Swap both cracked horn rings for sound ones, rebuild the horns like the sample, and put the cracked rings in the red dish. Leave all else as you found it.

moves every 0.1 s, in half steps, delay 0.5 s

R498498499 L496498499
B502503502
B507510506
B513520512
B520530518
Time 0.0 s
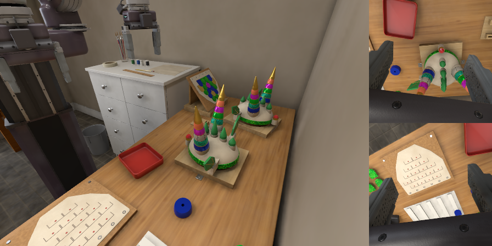C531 R414528353500600500573500568094e380410353 L467521409500600500574500567094e434402414

R509502504 B526539524
L511504503 B531546528
B534552531
B536555533
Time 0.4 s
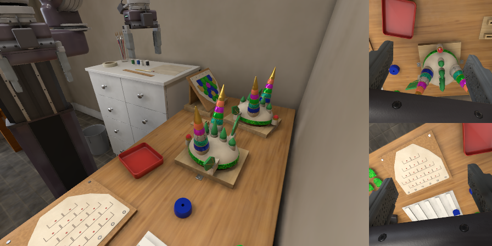C531 R416528354500600500572500569094e382410353 L469520411501600500573499568094e436402414

B537557534
B537556534
B535554533
B532549530
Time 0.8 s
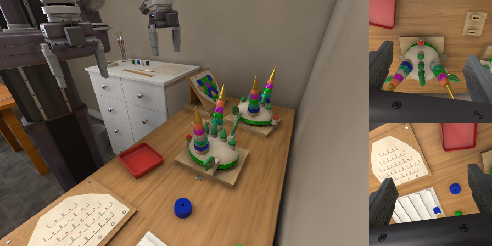C531 R440528362500600500567500574094e402410358 L488520422500600500568500573094e452402422

B528542526
B523534521
B517526515
B510515509
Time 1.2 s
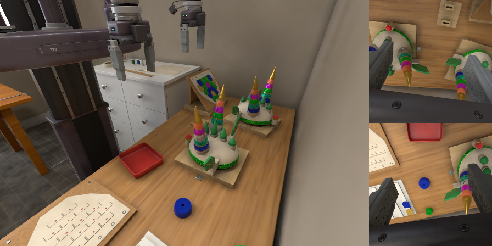C531 R471528375500600500560500580094e433410368 L513521440500600500561500580094e477402437

hold
hold
hold
hold
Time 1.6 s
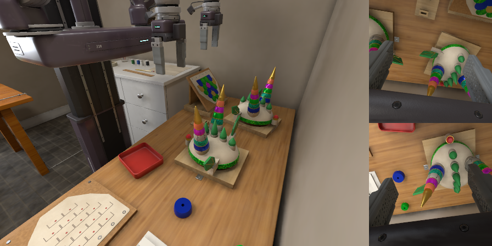C531 R493528387499600500554501584094e457409377 L530521455500600500555500584094e494402449

hold
R505496496500516500500 L505500496498508501500
R505492488502536499500 L504494484498520501500
R504484476506562498500 L504488468496538501500
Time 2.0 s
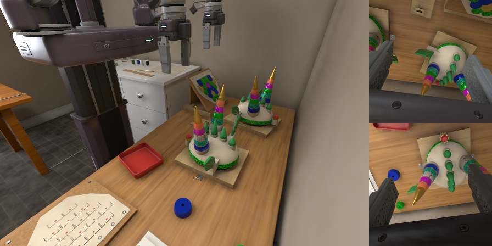C531 R495528388500600500553500585094e461409380 L531520457500600500554500584094e498402452

R507480465507584496500 L504486455494554502500
R510476462510594497500 L506486447492566502500
R513476463510598499500 L509484444490572503500
R513476465511600501500 L511484443488574501500
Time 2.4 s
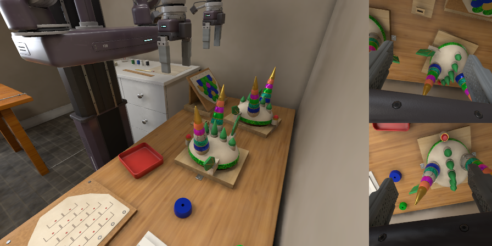C531 R496528388500600500559500581094e462410379 L532521456500600499557501582094e498402452

R513476465511600503500 L511484443487574499460
R511476464512598505500 L511484443487572497460
R511478464512598505460 L511482441485572498460
R511476464512598507460 L511482441485574498489
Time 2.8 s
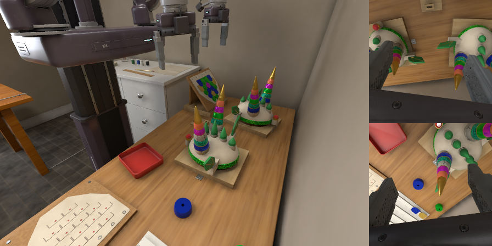C531 R498524381503600505594496533094e459407374 L533518447497600496585504553094e498402449

R511476464515600508474 L511484441484574496500
R513476463515598508500 L511484441484572494500
R513476463515598510500 L511484443483572492500
R511476464516598512500 L509484444481572491500
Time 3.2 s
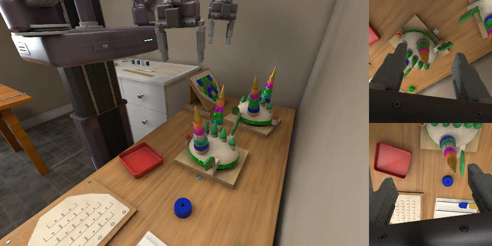C531 R501519374506599510592499462091e457405368 L536515435494599490600506502054e499402445

R511478466518598512500 L508488444481570491500
R512488468518596514500 L506504447483560492500
R514502474516588514500 L502522454488548493500
R512518484511558509500 L498528469493528496500
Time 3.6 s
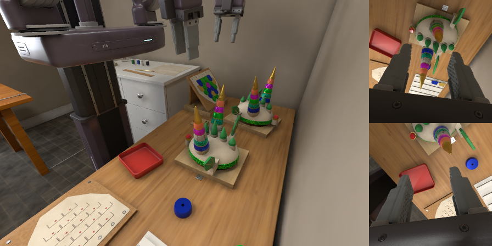C531 R504514366509598515544510411050e455403364 L539512423489598485587502451050e500403442

R508528498505528505500 L496522486
R501520504 L497510497498502499500
R497506505 L497502503
hold
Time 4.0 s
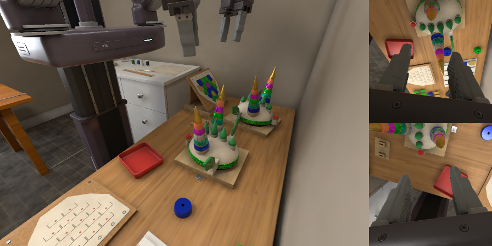C531 R507511359513597521475523406050e454403359 L540512411486597479555490417050e503404438

hold
L498498499
hold
R498498499 L498498499
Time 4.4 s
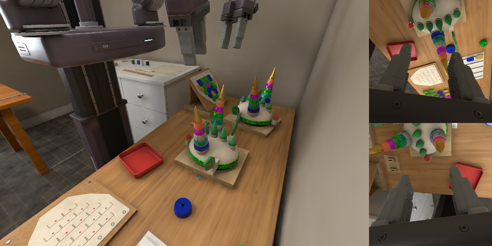C531 R509515358513597522456525414050e458406357 L541516408486597478547487413050e506407435

L496496499
R496498499
L496498499
hold
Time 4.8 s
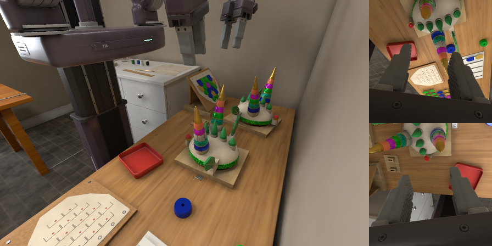C531 R508516359514597522456525414050e458406357 L540516408486596478548487413050e506407435

hold
R498502501 L498502501
R498514501e502514499 L498514501e502514499
R496530501e502530499 L498530501e502530499
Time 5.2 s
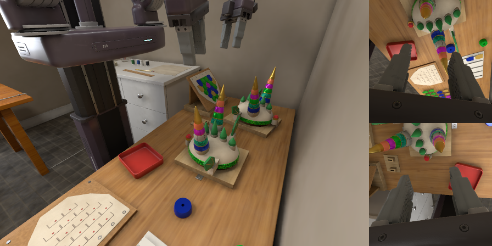C531 R508515358514597522456525414050e458406357 L540515408486596478548487413050e506407435

R496544501e504542499 L496544501e506542498
R498546501e506542498 L498546501e506542498
R498542501e504540499 L498542501e504540499
R498536499e500538500 L498536501e500538500
R498534499e498538501 L496534501e498538501
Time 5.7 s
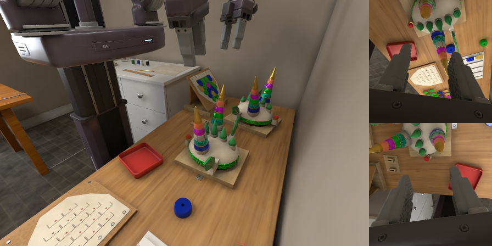C531 R508517358514597522457525414050e458407357 L540517408486596478548487413050e506408435

R496536501e500538500 L496536499e500540500
R496536501e500538500 L498536499e500538500
R498536501e500538500 L498536501e500538500
R498530499e496536501 L498530501e496536501
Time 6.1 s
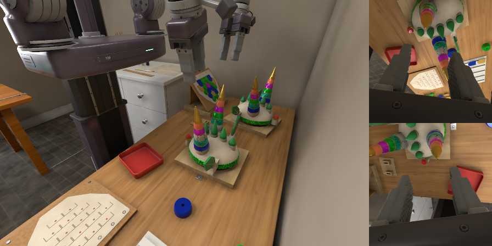C531 R508526358513597522456525414050e459415357 L540526408486596478548487413050e507417435

R498518501e492526502 L498518501e492526502
hold
hold
hold
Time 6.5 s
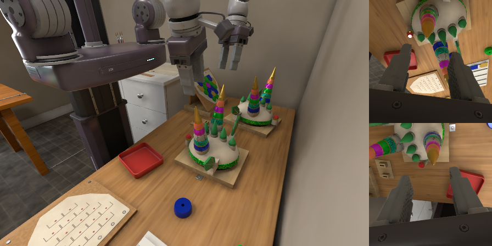C531 R508534358514597522456525414050e459423357 L540534408486596478548487413050e507425435

hold
R498502501 L498500499
R499510502 L494508500
R498524507 L489522499502498499500
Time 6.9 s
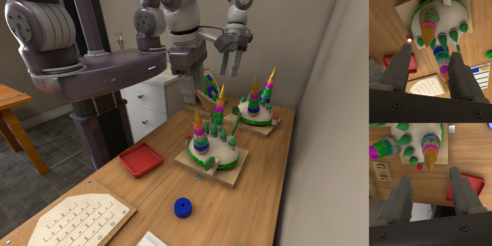C531 R508539358514597522456525414050e458429357 L540539408486597478548487413050e506430435

R501546512 L488544495
R507562517500498500500 L487560491499498498500
R509574518 L488570487
R509572516 L490568486
